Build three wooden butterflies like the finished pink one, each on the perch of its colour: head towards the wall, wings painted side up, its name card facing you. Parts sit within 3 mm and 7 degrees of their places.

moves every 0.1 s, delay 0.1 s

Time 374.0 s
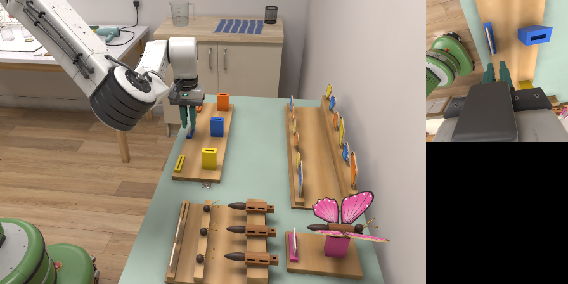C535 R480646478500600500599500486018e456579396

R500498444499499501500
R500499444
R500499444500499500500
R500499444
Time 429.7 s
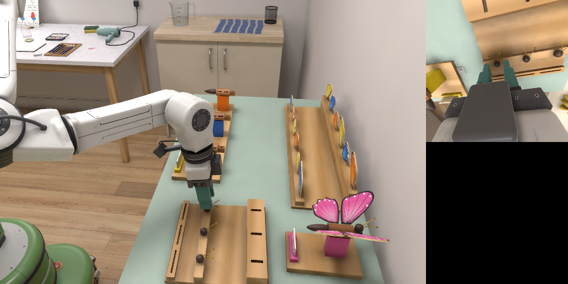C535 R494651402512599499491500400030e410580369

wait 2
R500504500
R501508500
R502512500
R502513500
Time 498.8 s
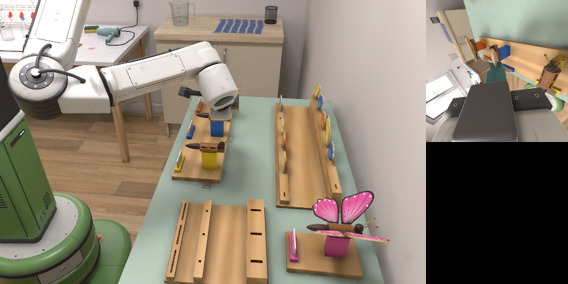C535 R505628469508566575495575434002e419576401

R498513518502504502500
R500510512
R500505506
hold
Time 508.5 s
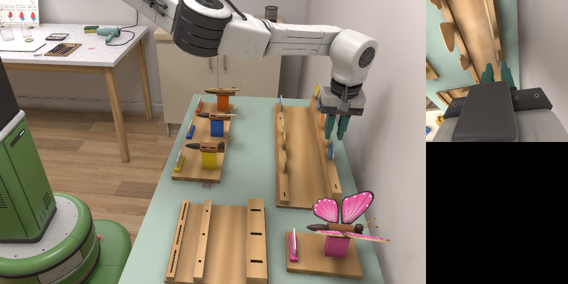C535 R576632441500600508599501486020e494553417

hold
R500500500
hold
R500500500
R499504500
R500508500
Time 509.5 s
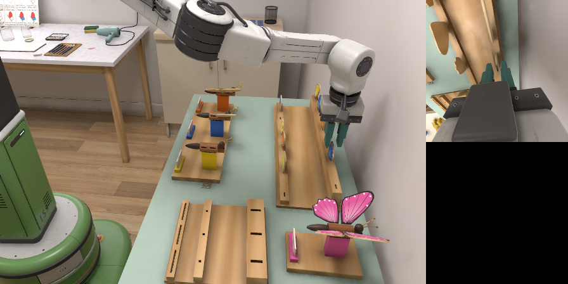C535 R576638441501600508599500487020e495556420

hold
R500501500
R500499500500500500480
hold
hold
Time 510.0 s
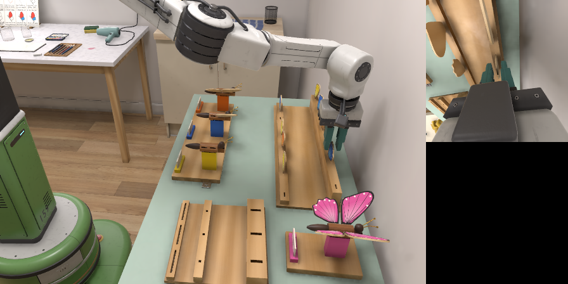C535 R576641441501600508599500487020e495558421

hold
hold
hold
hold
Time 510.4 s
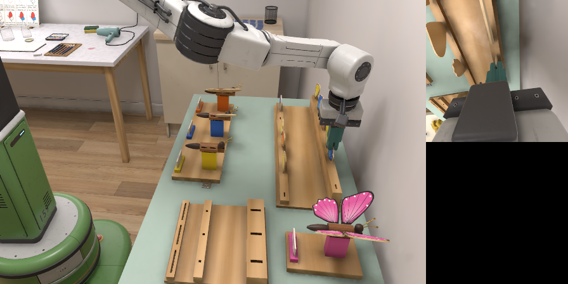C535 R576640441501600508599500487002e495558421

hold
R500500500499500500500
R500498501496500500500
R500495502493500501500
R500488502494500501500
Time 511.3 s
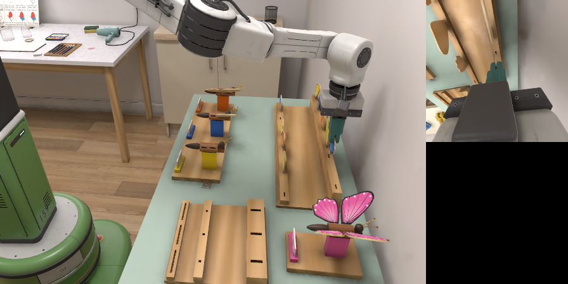C535 R577635442500600500599500487002e496554420

hold
R500500500
hold
R500495500
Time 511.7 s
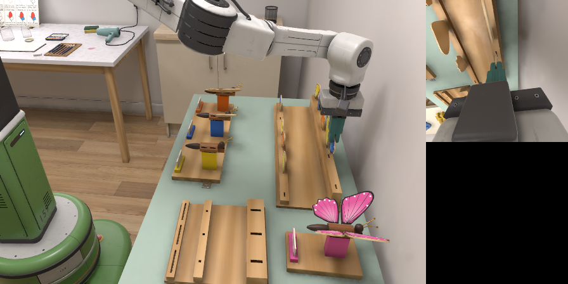C535 R577635442500600500599500487002e496553420

R500488500
R497478501501502500500
R493468502502503501500
R487465503503506503500
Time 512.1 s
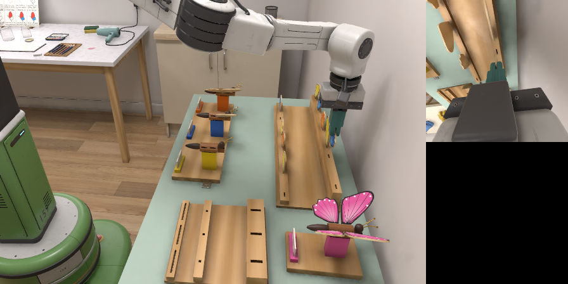C535 R576628442500600501599500485002e496551419

R480471505505509504500e490486484
R475477507506512505500
R470480508508514506500
R468482509508515507500
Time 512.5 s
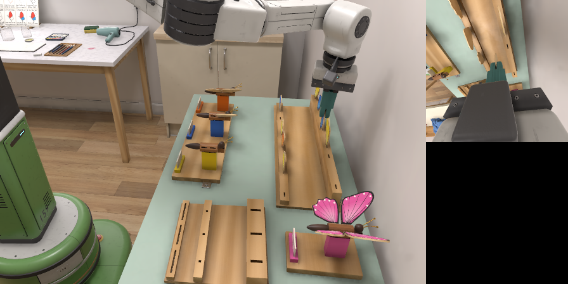C535 R567616445495600508595507471002e491546412

R468485509508516507500
R468487509509516507500e477501483
R468489509509515507500
R468490509509515507500
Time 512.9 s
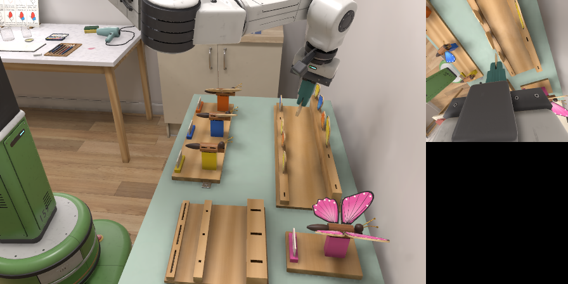C535 R553610449490597523585520451002e481546404

R468493510508515507500
R469495509508515507500
R469496509509515507500e471508488
R469498509509516507500
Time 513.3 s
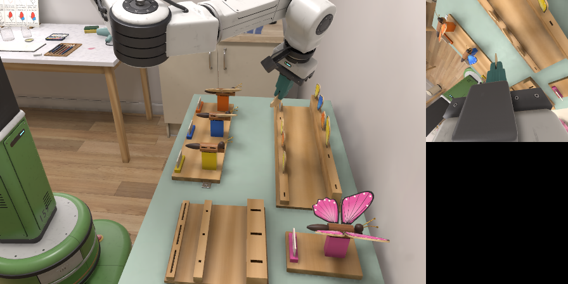C535 R540607453487592537569535437002e469549398

R469500509508516506500
R470502509508515506500
R470503509508515506500
R470505509508515507500
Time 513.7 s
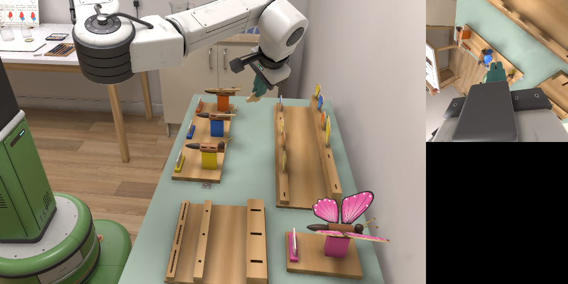C535 R526607457490586551549549428002e455555394

R470508508508515507500e462516498
R470510508508515506500e460516500
R470511508508515506500e457517503
R471513508508515506500e456518506
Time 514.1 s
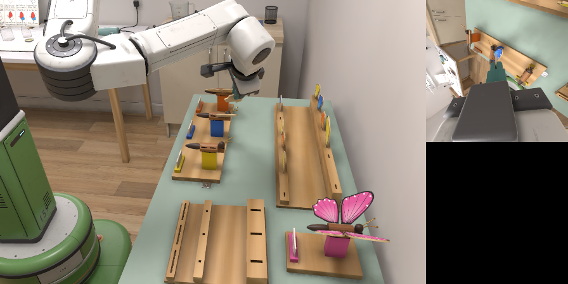C535 R513611461495578562527561426002e438562394

R471516508508515506500e455518509
R471517508508515506500
R473517508508514506500
R478520511507512505500
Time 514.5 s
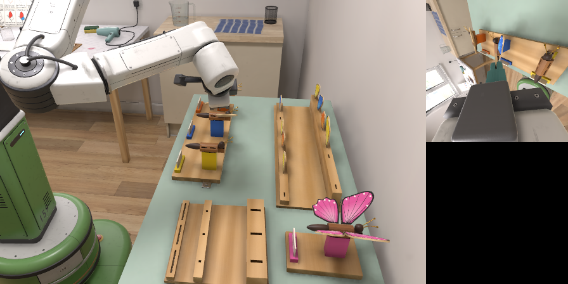C535 R501618464504570572505572430002e418570398

R483523517505509504500
R489524521503507503500
R495523522502504502500
R499519519
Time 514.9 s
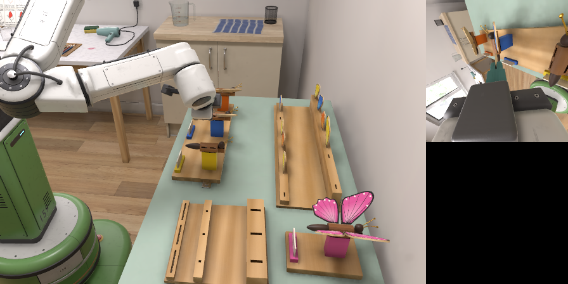C535 R495628472510564576492576436002e406577405

R500513514
R501507509
hold
hold
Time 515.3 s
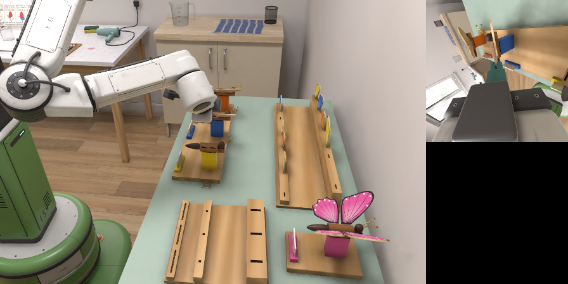C535 R495633478510564576491577436002e408582408

hold
R500501501
R500503503
R500504504
R501504504
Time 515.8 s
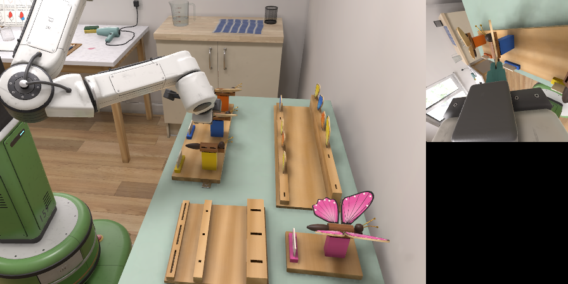C535 R495634478510564576491577436002e408582408

R501503505499501500500
R500503505500502500500
R499503503502501499500
R500504501505500499500
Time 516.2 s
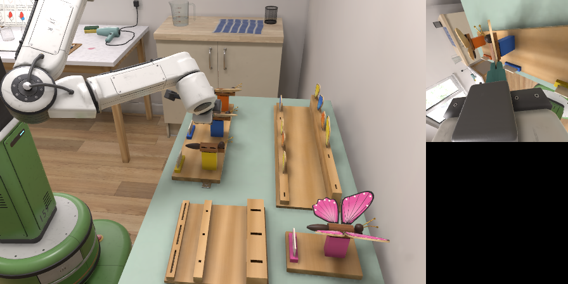C535 R495635480511565576490576436002e408583409

hold
hold
hold
R500500500500501500513
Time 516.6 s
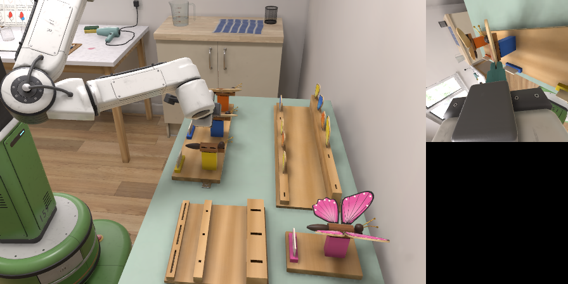C535 R495636480512561578491579440002e407584410

hold
R500500500500500500500
hold
hold
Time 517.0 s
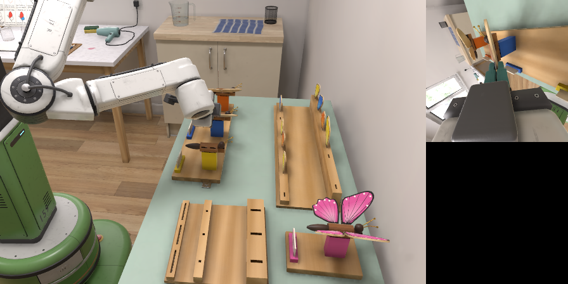C535 R495636480512561578491579440011e407584410

hold
R499497497
R498492491
R500487484499499500505
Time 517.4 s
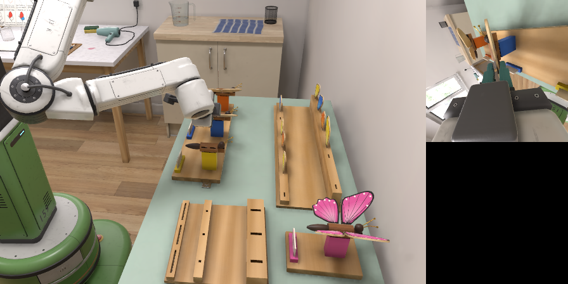C535 R495636479512561578491579440015e407584410

R503483480498497499500
R509484482497494497500
R517488487495490496500
R524491493493487495500
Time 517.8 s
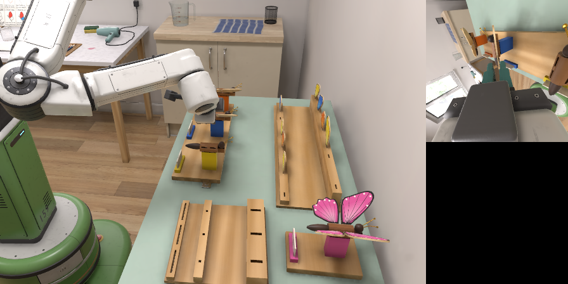C535 R497629472509564577497577436015e408579406

R528492496491485495500
R529493497491484494500
R530494497491484494500
R530495497491485494500
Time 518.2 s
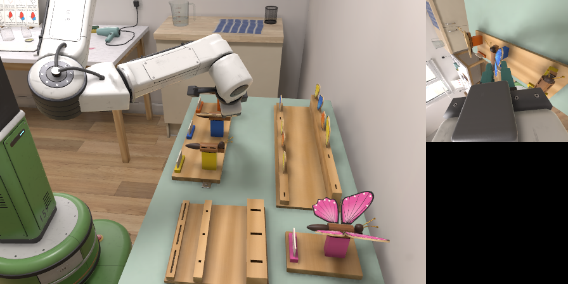C535 R509626470497573569518568429020e428575400

R530495496491485494500
R530495496491485494500
R530495496491485494500
R530496496491484494500
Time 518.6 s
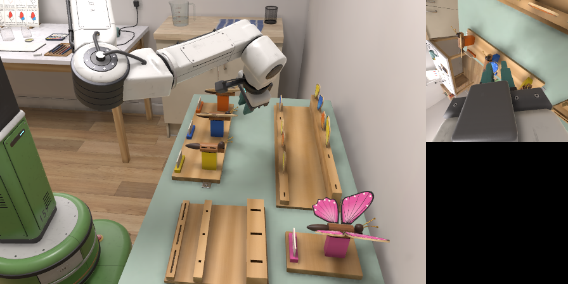C535 R523624468489582556541555427020e448569399

R530497495491484494500
R530498495491485494500e539481508
R531497495490485493500e537480509
R531497496490484493500e536482512
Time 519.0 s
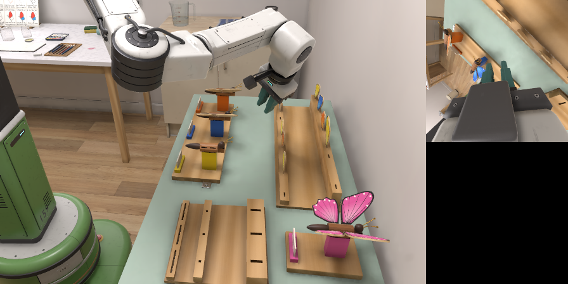C535 R536623465485590542561541433020e466562402

R531498496491484494500e533485514
R531499495491485494500e532486516
R532499495491485494500e530486517
R532500495491485494500e528487518
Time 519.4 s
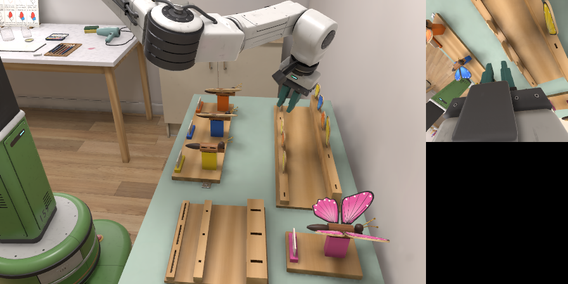C535 R549622463485596525579527445020e481555407

R532500495491485494500e525488518
R532500495491484494500e524489519
R532500496491484493500e524490520
R531501496491485494500
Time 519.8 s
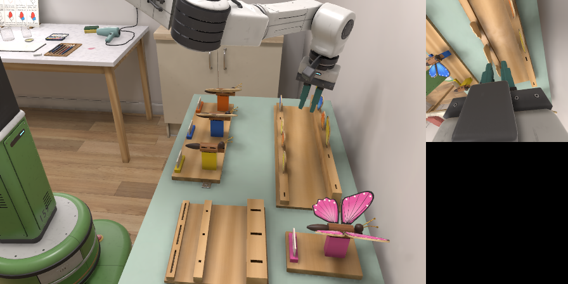C535 R564622461489599509592513463020e493550415

R530501496491486494500
R526505496492487494500
R521511496494490495500
R514514497496493497500
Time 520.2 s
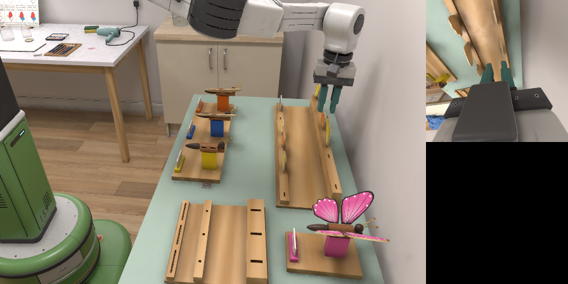C535 R576624459497600495598502482020e501547424

R507514499
R502510499499499499500
R500505499
hold
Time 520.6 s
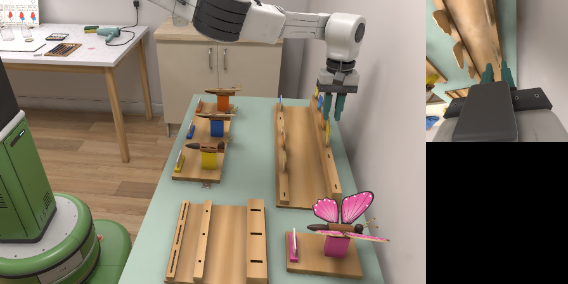C535 R579629458499600492599500486020e503550428

hold
hold
R500505500
R500512500500500501500
R500518499e502508507
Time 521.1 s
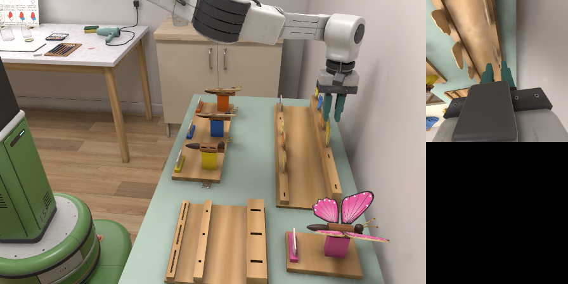C535 R579630458499600492599499486020e503551428

R500520499e501508506
R500517498e499507504
R500512499
hold
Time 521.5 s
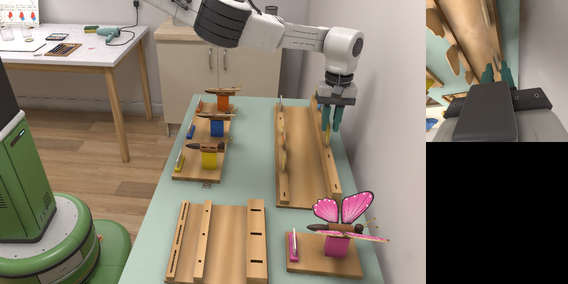C535 R579638458498600492599500486020e504554430

hold
R500500500
R500500500500500500480
hold
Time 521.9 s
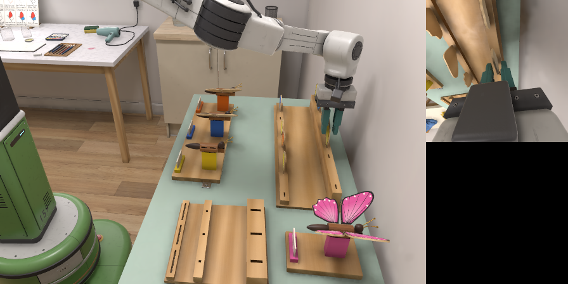C535 R579639458498600492599500486020e504555431

hold
hold
hold
hold
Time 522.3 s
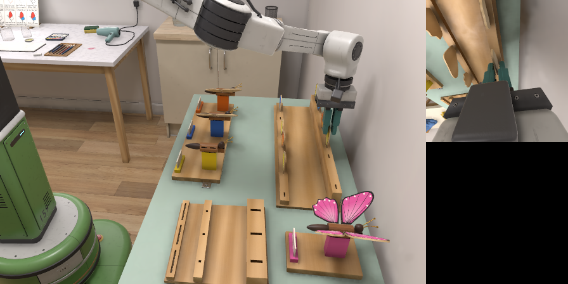C535 R579640458498600492599501486007e504555431

hold
hold
R500499499503500499500
R500497497506500498500
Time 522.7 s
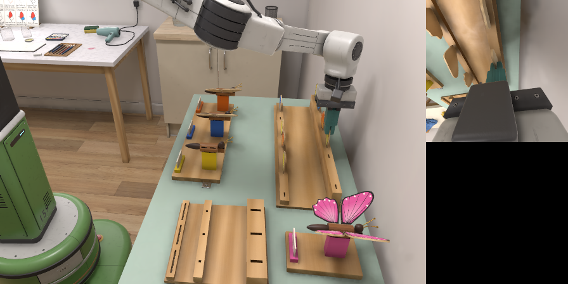C535 R579640458498600492599501486002e504555431

R500491497507500498500
R500484499
R500485500
R499492500
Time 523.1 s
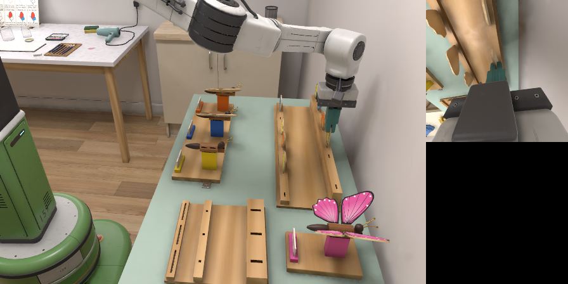C535 R579636457500600500599500487002e501554427

hold
hold
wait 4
R499500501
hold
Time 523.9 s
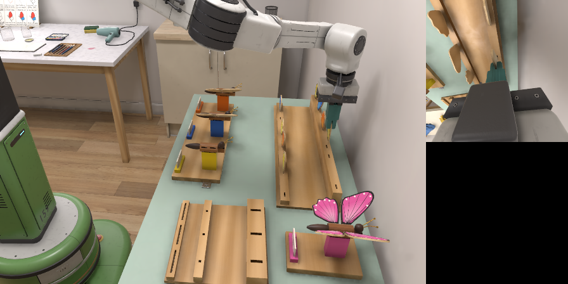C535 R579634457500600500599500486002e501553426

R500500500
hold
R500498500
R498492500500501500500
